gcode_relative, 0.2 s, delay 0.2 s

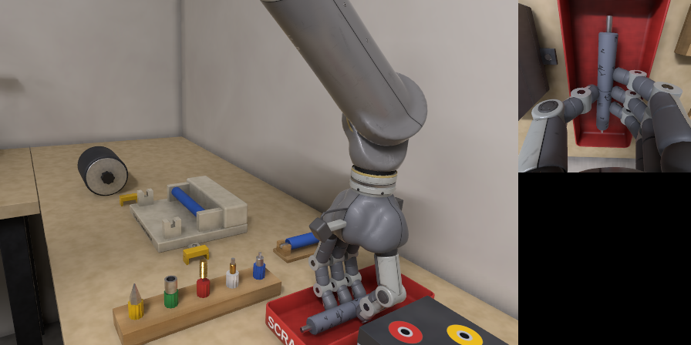R 292 -607 835, 0 0 -100, 82 58 0, 16, tips 0 -19 175, 30 20 178, 0 19 178, -30 19 178. Base. Camera -195 -474 1175, 95 4 -30, 6 -100 5

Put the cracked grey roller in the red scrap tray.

G91 G1 X0.0 Y0.0 Z0.0 A0.0 B0.0 C0.0 S1.4
M100 (thumb) 0.0 -21.9 12.6
M100 (index) 0.0 12.3 6.1
M100 (middle) 0.0 13.2 6.3
M100 (ring) 0.0 13.9 5.9
